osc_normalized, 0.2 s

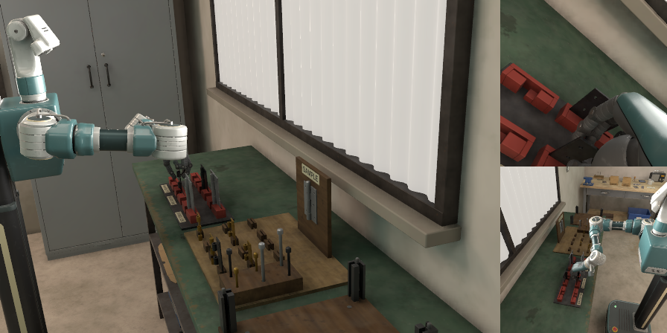R 464 112 868, 5 -2 -100, 100 0 5, 17, tips 15 31 125, 23 63 125, 7 63 125, -10 40 65, -22 40 57. Base. Camera 187 -1647 1490, 28 90 -33, 95 -31 -6

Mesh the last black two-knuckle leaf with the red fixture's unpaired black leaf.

[0.001, 0.006, 0.029, 0.000, 0.000, 0.000, 0.64, 0.000, 0.000, 0.000, 0.000, 0.000, 0.000, 0.000, 0.000, 0.000, 0.000, 0.000, 0.000, 0.000, 0.000, 0.000, 0.000, 0.000, 0.000]
